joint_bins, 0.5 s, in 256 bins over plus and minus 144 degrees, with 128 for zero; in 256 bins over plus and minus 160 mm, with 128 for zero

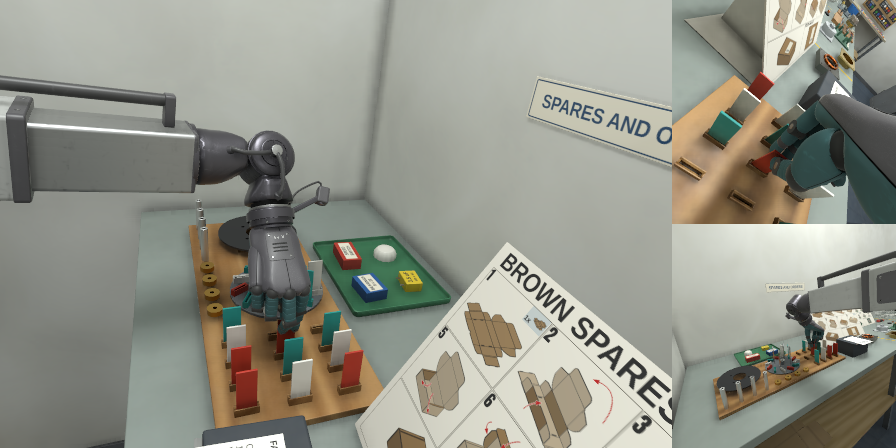R joints 4 83 151 -34 -88 99, 670 -145 928, 0 5 -100, -18 -98 -5, 0, tips 15 42 122, 24 55 121, 7 55 123, -8 30 73, -17 31 64. Torso joints 705. Base. Camera 439 -605 1335, 49 76 -43, 86 -50 9

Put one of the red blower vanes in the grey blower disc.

128 131 124 128 127 125 0 128 128 128 128 128 128 128 129 129 128 127 123 128 128 125 128 128 128 128
